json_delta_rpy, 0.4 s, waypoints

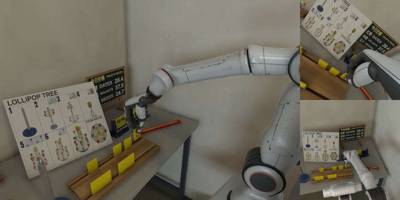R 539 161 89, -1 1 -100, 99 17 -1, 1, tips 21 55 177, 34 77 178, 9 78 177, -14 57 88, -30 56 78. Base. Camera -59 599 562, 69 -60 -41, -65 -76 1

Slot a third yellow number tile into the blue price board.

{"arm": {"position": {"x": 15.4, "y": -17.4, "z": 49.0}, "rotation": {"roll": 0.0, "pitch": 0.0, "yaw": 0.5}, "grip": 0.00, "thumb": {"thumb_x": 2.0, "thumb_y": 15.3, "thumb_z": -4.8}, "index": {"index_x": -1.9, "index_y": -8.3, "index_z": -2.9}, "middle": {"middle_x": -1.0, "middle_y": -6.3, "middle_z": -2.7}, "ring": {"ring_x": -0.8, "ring_y": 1.5, "ring_z": -6.4}, "little": {"little_x": -0.1, "little_y": 1.5, "little_z": -4.8}}, "base": {"forward": -0.2, "left": 0.0, "turn_left": 0.0}}
